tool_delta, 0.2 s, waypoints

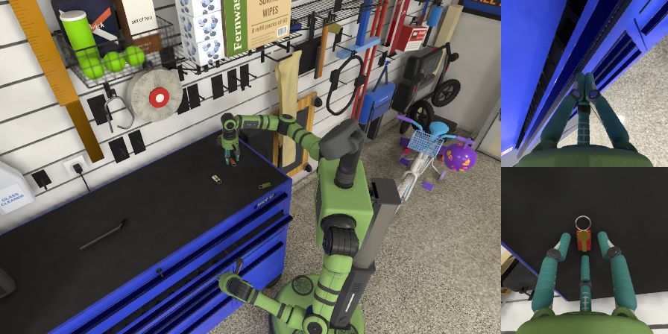R -118 1090 1230, 0 100 0, -56 0 -83, 49. L -159 1306 699, -48 65 59, 88 38 30, 2. Camera 1376, -1 68 73, 100 2 0

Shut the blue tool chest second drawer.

R499500500500500500500 L506497509500500500504
